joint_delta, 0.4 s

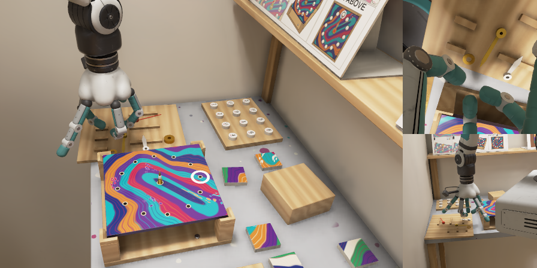R joints 19 32 127 0 22 71, 444 -132 71, 0 0 -100, 0 -100 0, 24, tips 0 -21 132, 110 -36 132, 11 16 132, -11 16 132, -110 -36 132. Torso joints 787. Base. Camera -54 -497 510, 77 25 -59, 35 -94 5

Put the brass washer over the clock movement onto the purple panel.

R499510498499494679499t500501501i504499496m501500501r499500501l496499497 B500500500
